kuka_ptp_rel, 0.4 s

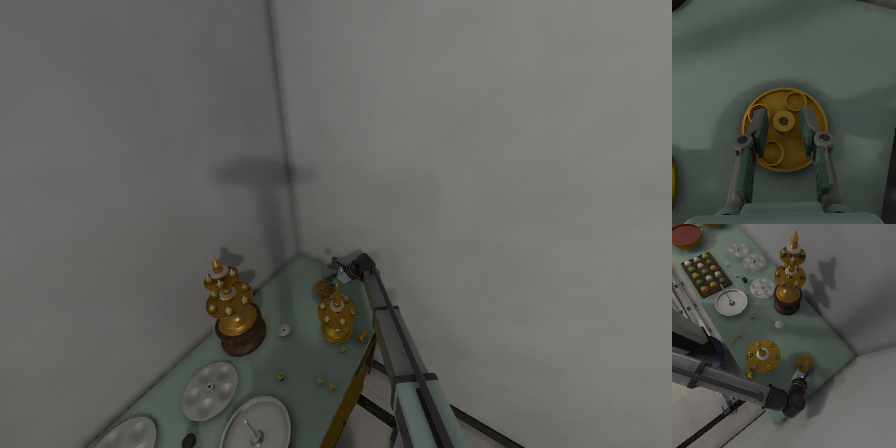R joints -36 77 201 201 52 -74 87, 661 649 53, -32 70 -64, 91 42 0, 34. Torso joints 699. Base. Camera 31 216 909, 71 43 -56, 52 -85 0

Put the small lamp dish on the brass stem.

PTP_REL {A1 -0.02, A2 -0.49, A3 0.7, A4 0.7, A5 0.12, A6 0.32, A7 -0.39}
